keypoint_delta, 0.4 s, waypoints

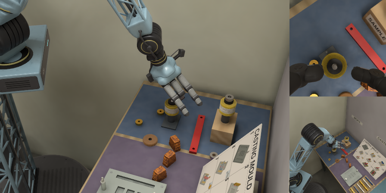R 100 838 1025, 33 93 13, 51 -6 -86, 43, tips 0 -34 158, 30 124 157, 0 32 161, -30 124 158. Camera 1842, -1 64 77, 100 1 0

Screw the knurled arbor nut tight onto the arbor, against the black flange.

R556467445452507499487509516t500500500i500500500m500499500r500500500
